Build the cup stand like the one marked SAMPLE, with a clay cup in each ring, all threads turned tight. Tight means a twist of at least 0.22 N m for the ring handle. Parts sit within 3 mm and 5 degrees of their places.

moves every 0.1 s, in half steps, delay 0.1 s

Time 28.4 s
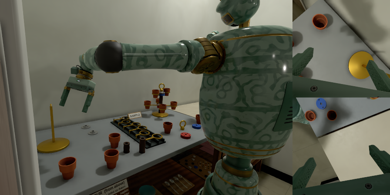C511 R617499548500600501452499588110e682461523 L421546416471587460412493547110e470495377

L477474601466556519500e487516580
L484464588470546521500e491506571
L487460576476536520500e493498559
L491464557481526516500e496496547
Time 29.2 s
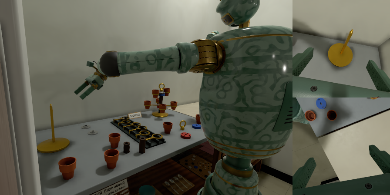C511 R617499548500600500452500588110e682462523 L416536443436564457444500583110e468496396

hold
L498500498
L489498495
L477496492500500500460
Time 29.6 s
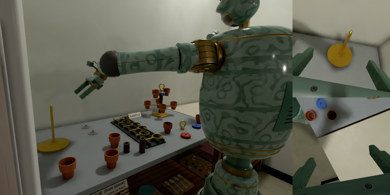C511 R617499548500600500452499588110e682461523 L415536443436564457444500583110e468496396

L456494484500500500460
L434492476500500500460
L413490468500500500463
L404490465
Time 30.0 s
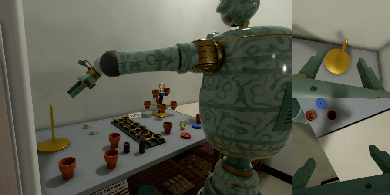C511 R617499548500600500452499588110e682462523 L405535439437564457444500583055e468496396

L411500468
L425512475
L454522484
L479522494
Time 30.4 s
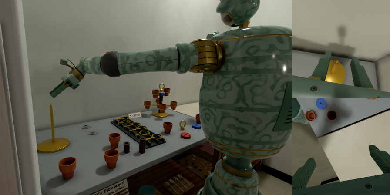C511 R617499548500600500452499588110e682462523 L388536433437564457444501583041e468496400

L496514498
hold
hold
hold
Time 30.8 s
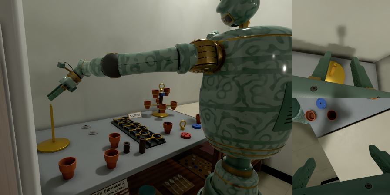C511 R617499548500600500452499588110e682462523 L386539432436564457444500583041e468497401

hold
L503506494500498500494
L505514489
L505532489500496498500
L503548494500494498500
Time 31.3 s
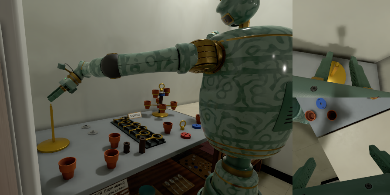C511 R617499548500600500452499588110e682462523 L387541431437564457444500583035e468498400

L502552498
L500546500
L502536500
L502528500
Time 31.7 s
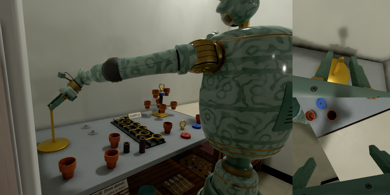C511 R617499548500600500452499588110e682462523 L387552431438564455442501581035e469502403

L502518498
L500514500502500500465
hold
L500502500500500500500
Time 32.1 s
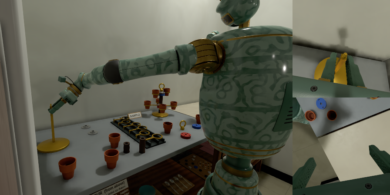C511 R617499548500600500452499588110e682461523 L387555431438565455442500581010e469504404

hold
L502498498
L502490498
L504480498502498502500
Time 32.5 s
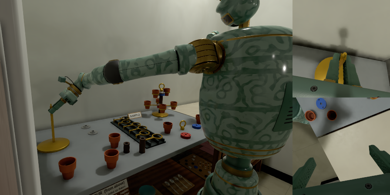C511 R617499548500600500452500588110e682462523 L387555431439565455442501581010e469504404

L518464496502492502500
L538452496500482502500e495480494
L572454495498466502500
L598460497500454504500
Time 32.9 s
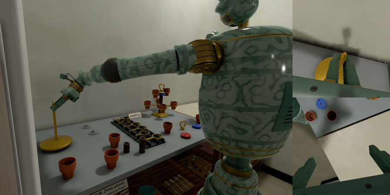C511 R616499548500600500452500588110e682461523 L392550430444566450434502575010e469502403

L614472497500446504500
L612480498498444504500
L596492497496452504500e499486516
L578500501497464506500e497470514
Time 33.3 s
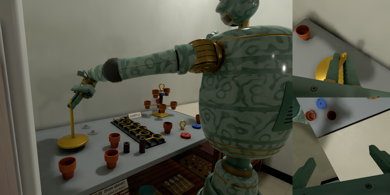C511 R617499548500600500452500588110e682461523 L414548429467566432411503546010e469502404

L554506499499474506500e497472510
L534510499498482504500e499482512
L518512500498490502500e501492512
L508510501e501496512
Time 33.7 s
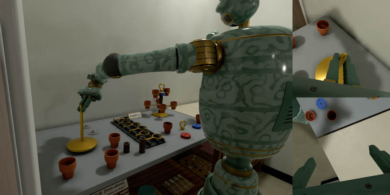C511 R616499548500600500452500588110e682461523 L424552429478565427404501530010e469498407

L504504502e501500510
L502500502498500500500e503502508
Le501502508
hold
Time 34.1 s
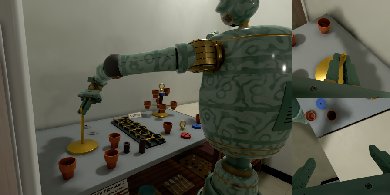C511 R617499548500600500452500588110e682461523 L424554429478565427404501529010e469498407

hold
hold
L504500500500500502525
hold
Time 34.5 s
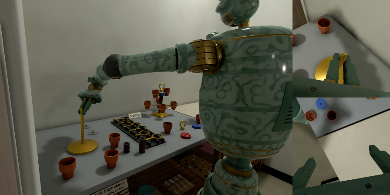C511 R617499548500600500452499588110e682461523 L424554429478565427404501529011e469498407

L502500500
hold
L500500500
L505494506
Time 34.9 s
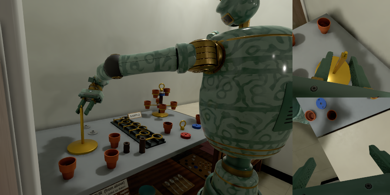C511 R617499548500600500452500588110e682462523 L424555429478564427404500529035e469499408

L507484515
L511470533e501472532
L520462544e504454538
L549478534500502500500e500450522
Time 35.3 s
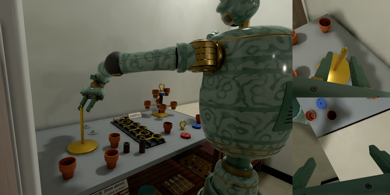C511 R617499548500600500452499588110e682461523 L427549435478564427404500529035e469493413

L577506509500504500515e495460494
L591530484
L592544469500502500500
L591552465500502500500
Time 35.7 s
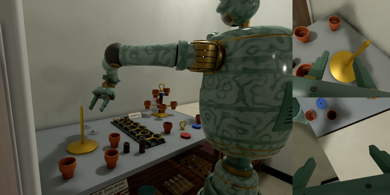C511 R617499548500600500452500588110e682462523 L441553435475564427405499532050e469488411

L591552465500504498500
L591552465
L591554465500502498500
L589556464500502500500
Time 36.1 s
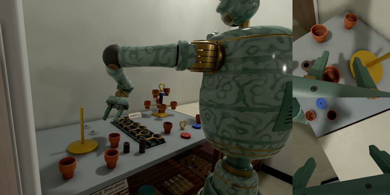C511 R617499548500600500452500588110e682462523 L462565427473564428406500535050e468491407

L585556468500504500500
L572556473
L556556479502502498500
L531544487
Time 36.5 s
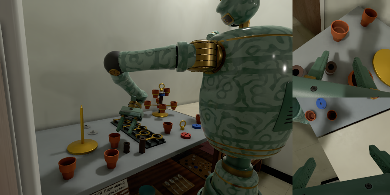C511 R617499548500600500452500588110e682462523 L475575422471563428407499537050e469495408

L514532495
L504516500
hold
hold
